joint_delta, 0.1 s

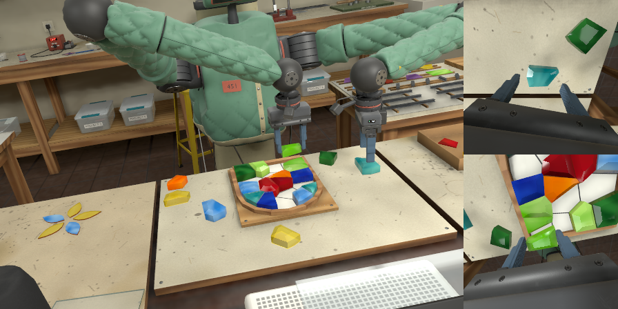R joints 123 18 -115 126 -70 63 96, 518 72 870, 0 0 -100, 0 -100 0, 58. L joints 110 61 -108 128 97 -84 -38, 599 261 859, 1 0 -100, -97 23 -1, 81. Torso joints 480. Camera 1546 -165 1371, -90 6 -43, 13 98 -13

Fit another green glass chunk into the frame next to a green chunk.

R497499497500496498502490 L495499499497500502498500
